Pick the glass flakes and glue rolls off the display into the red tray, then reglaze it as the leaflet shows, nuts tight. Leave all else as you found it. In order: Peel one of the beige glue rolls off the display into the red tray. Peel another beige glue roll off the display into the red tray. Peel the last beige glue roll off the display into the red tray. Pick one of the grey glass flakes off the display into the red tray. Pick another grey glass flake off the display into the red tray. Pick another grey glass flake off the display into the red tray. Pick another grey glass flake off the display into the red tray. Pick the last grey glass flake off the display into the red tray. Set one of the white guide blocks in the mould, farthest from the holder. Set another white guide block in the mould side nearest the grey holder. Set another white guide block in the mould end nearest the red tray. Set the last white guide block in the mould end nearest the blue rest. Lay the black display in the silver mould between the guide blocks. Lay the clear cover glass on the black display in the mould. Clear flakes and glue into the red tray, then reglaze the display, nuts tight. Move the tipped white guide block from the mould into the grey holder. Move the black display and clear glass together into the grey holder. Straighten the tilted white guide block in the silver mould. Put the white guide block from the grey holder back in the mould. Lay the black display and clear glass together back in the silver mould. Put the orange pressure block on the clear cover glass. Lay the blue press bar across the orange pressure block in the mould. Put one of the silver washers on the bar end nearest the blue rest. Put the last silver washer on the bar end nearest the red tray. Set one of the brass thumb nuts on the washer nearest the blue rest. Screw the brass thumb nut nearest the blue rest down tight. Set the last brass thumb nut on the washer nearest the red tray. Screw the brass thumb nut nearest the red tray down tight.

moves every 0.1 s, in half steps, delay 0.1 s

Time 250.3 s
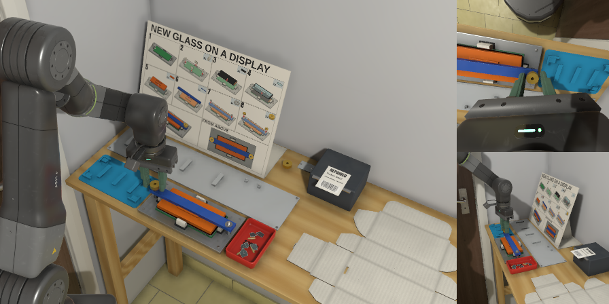C544 R460754477499600499400499508031e426625427

R499498498500382500500
R500500500500382500500
R499500498500384500500
R499498498502384499500
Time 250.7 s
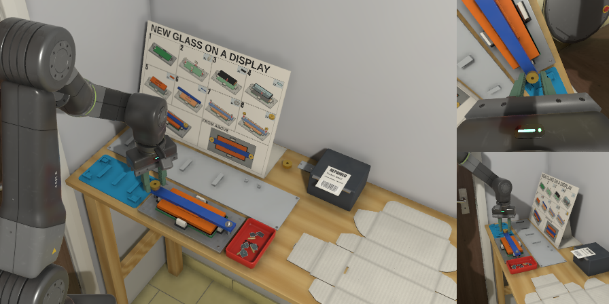C544 R460754477499600499431499427031e426625428

R499498498502382499500
R499500498500382500500
R499500498500384500500
R499498498502384499500
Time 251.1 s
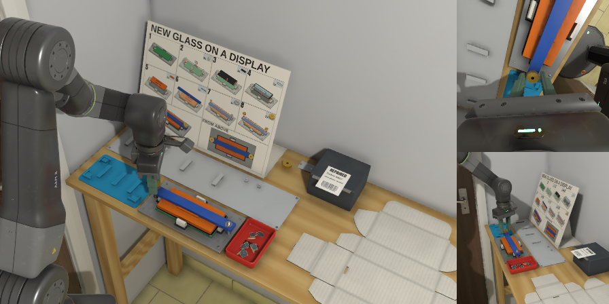C544 R460754477500600499513499401031e426625428

R499498498503384501500
R499498498500390500482
R500500500500430500500
R499500498500480500500
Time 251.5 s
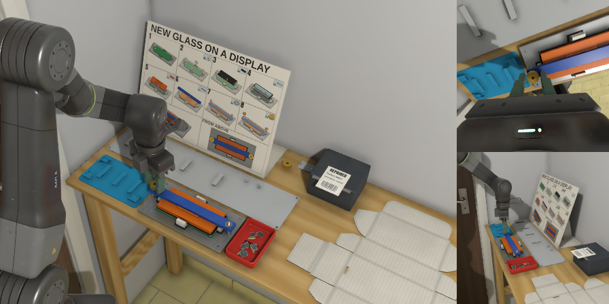C544 R460754477500600500581500442031e426625427

R499500498500544500500
R497498499500594500500
R499498498500614500500
R499498498500618500500
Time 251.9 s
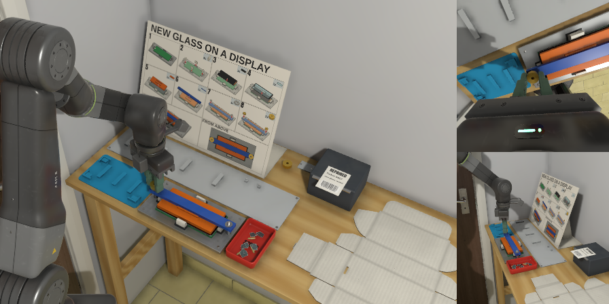C544 R460754477500600500551500414023e426625427

R499498498500618500500
R499498498498618501500
R499498498498618501500
R499500498500618500500
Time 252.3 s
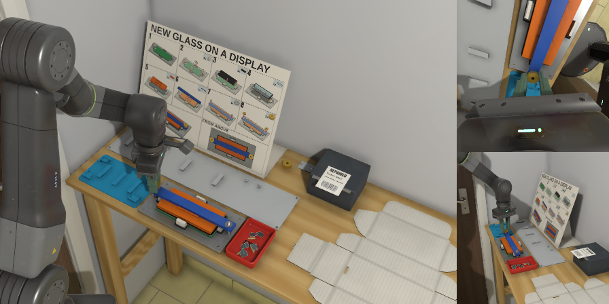C544 R460754477500600500464500407023e426625428

R498500497498618501500
R498500497498618501500
R498500497498618501500
R498498497498618501500
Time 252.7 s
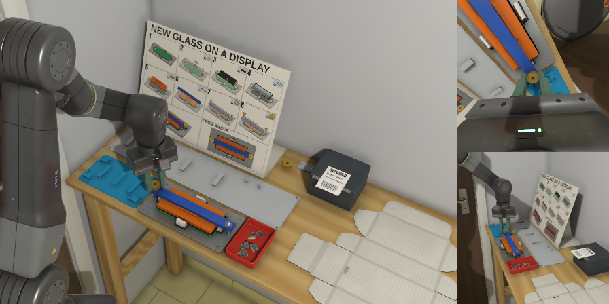C544 R460754477500600500405500469023e426625427

R496498498498618501500
R496498498498618501500
R496500498498618501500
R496500498499618503500
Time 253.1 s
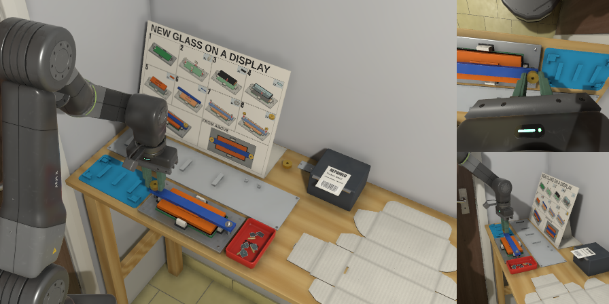C544 R460754477500600500417500555023e426625428

R496498498499618503500
R496498498498618501500
R496498498500618500500
R496498498500618500500
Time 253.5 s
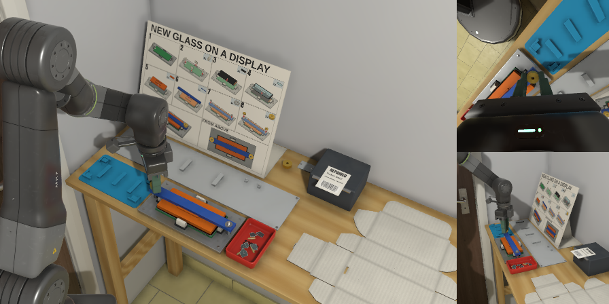C544 R460754477499600500491500600023e426625427

R497500499500618500500
R497500499500618500500
R497500499500618500500
R497500499498618501500
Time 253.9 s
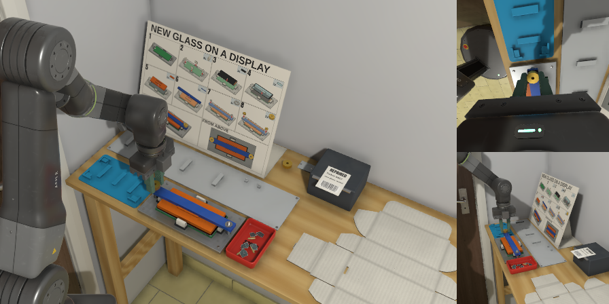C544 R460754477500600501572500569023e426625427

R497500499498618501500
R497498499500610500500
R497498499500568500500
R497498499500524500500
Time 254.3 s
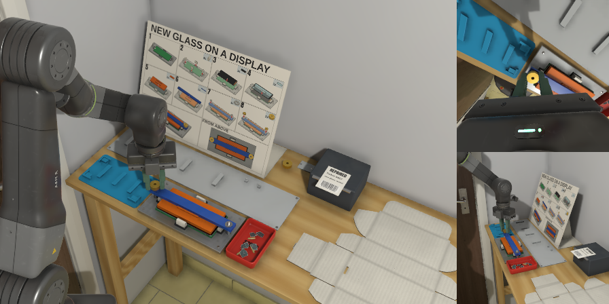C544 R460754477500600500600500494023e426625427

hold
hold
R497498499500498500510
R497498499500488500509
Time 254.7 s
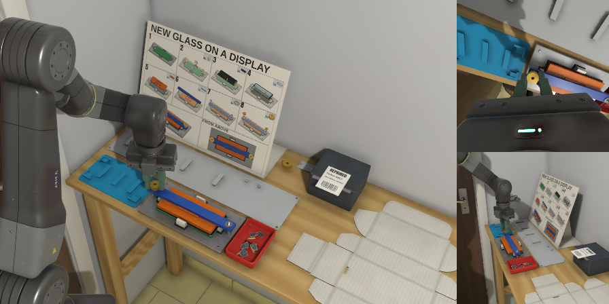C544 R460754477500600500599500490023e426625428

R497498499501446502500
R497498499501404502500
R497498499500386500500
R499500498502382499500
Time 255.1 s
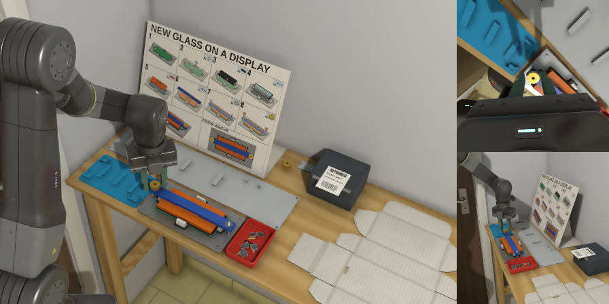C544 R460754477500600500588500548032e426625427

R499500498503382501500
R499498498500382500500
R499498498500384500500
R499500498500384500500
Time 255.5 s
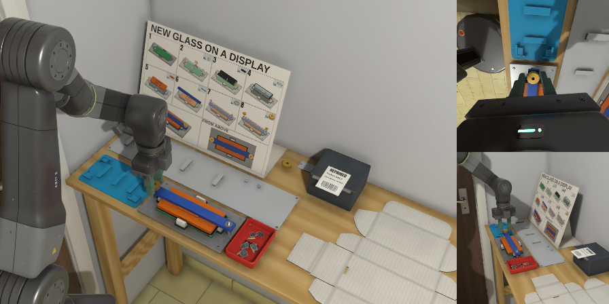C544 R459754477499600500518500598032e426625427

R499500498500382500500
R499498498500382500500
R500498500502384499500
R500498500502384499500
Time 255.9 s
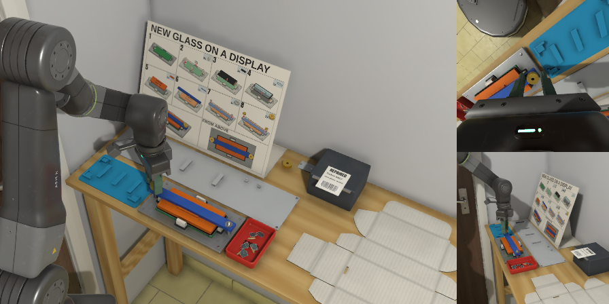C544 R460754477499600500435500576032e426625428

R499498498500382500500
R499500498500382500500
R499500498500384500500
R499498498500384500500
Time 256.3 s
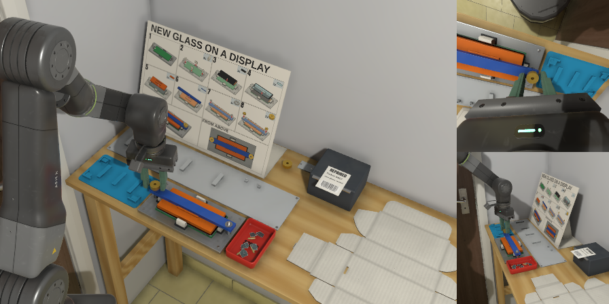C544 R460754477499600499400499497032e426625428

R499498498500382500500
R499500498502382499500
R499500498503384501500
R499498498500384500500
